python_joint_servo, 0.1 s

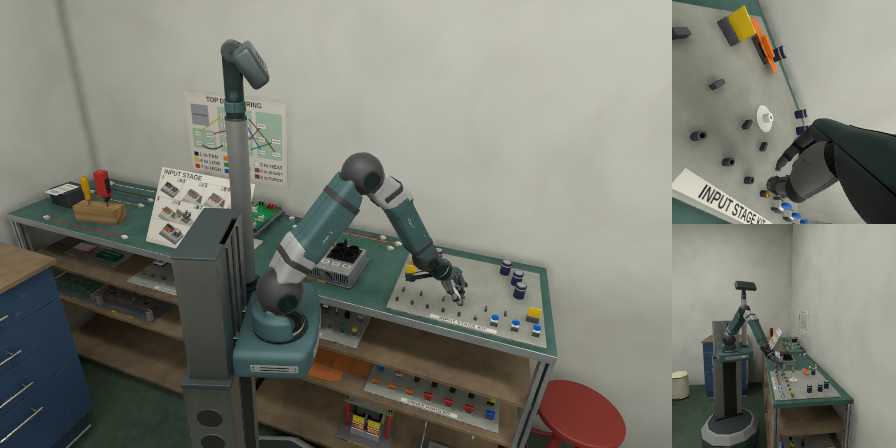R joints -26 30 117 -17 -41, 588 248 68, 45 -22 -86, 53 84 7, 8, tips 15 30 125, 15 64 126, 6 44 74. Torso joints 608. Base. Camera 180 -843 867, 1 89 -45, 100 1 4
arm.servo_j([-0.457, 0.532, 2.033, -0.289, -0.712])
arm.gripper.move(0.008)
arm.move_thumb(0.015, 0.030, 0.125)
arm.move_index(0.015, 0.064, 0.126)
arm.move_middle(0.006, 0.044, 0.074)
torso.move(0.608)
base.move(0.000, 0.000, 0.000)

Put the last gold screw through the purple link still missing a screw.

arm.servo_j([-0.393, 0.611, 1.939, -0.274, -0.714])
arm.move_index(0.015, 0.063, 0.126)
